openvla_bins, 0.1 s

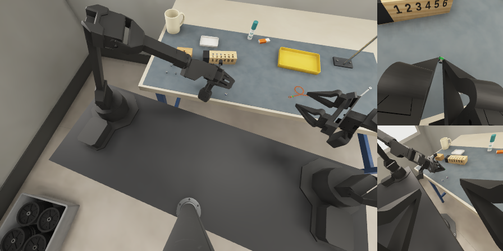R 358 -75 482, -63 -47 62, 75 -58 32, 66. L 151 -221 733, 37 -17 91, 82 53 -23, 8. Camera 630, 0 -40 -92

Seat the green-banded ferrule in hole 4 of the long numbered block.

128 128 128 128 128 128 255 128 128 127 128 128 128 0
